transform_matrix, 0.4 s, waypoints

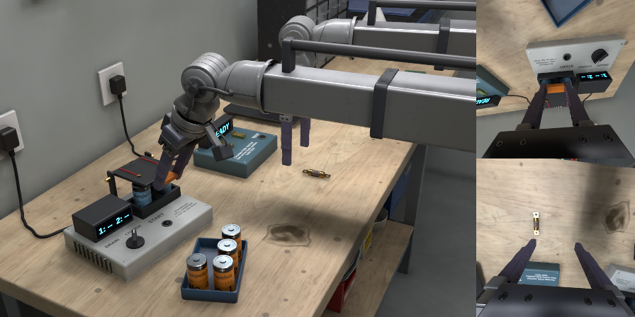R 672 -64 87, 0 0 -100, 0 100 0, 80. L 814 182 114, 46 -8 -88, 17 99 0, 36. Camera 286 840 597, 44 -76 -47, -87 -49 -3
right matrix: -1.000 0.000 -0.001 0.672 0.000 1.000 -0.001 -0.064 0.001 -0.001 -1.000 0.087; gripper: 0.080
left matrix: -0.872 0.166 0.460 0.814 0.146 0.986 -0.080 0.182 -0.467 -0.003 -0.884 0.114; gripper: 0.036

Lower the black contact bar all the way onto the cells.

right matrix: -1.000 0.000 -0.001 0.672 0.000 1.000 -0.001 -0.063 0.001 -0.001 -1.000 0.087
left matrix: -0.886 0.167 0.433 0.815 0.149 0.986 -0.076 0.182 -0.439 -0.003 -0.898 0.111; gripper: 0.030
